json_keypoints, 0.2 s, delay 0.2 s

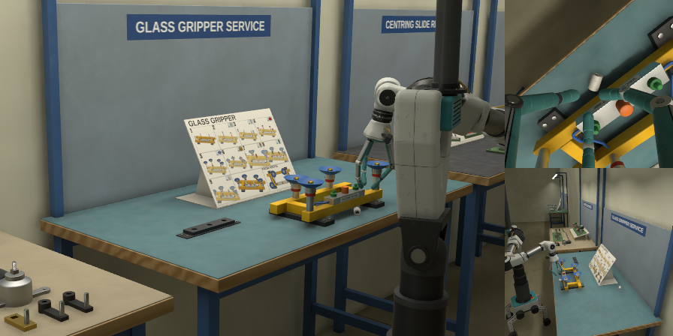R 282 -565 97, 17 -2 -98, 98 7 17, 30, tips 0 -21 199, 19 11 200, -19 10 199. Base. Camera -273 1604 618, 39 -90 -21, -92 -40 2
{"arm": {"points": [260.9, -562.4, 214.8, 257.3, -566.4, 92.3, 306.3, -562.8, 100.9], "thumb": [0.0, -20.8, 199.0], "index": [18.8, 11.0, 199.5], "middle": [-18.8, 10.2, 199.4]}, "base": [0.0, 0.0, 0.000]}

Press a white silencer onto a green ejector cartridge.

{"arm": {"points": [245.7, -553.9, 168.5, 267.5, -553.9, 47.8, 313.2, -563.4, 66.5], "thumb": [0.0, -20.6, 199.0], "index": [19.2, 10.8, 199.6], "middle": [-19.0, 10.2, 199.4]}}
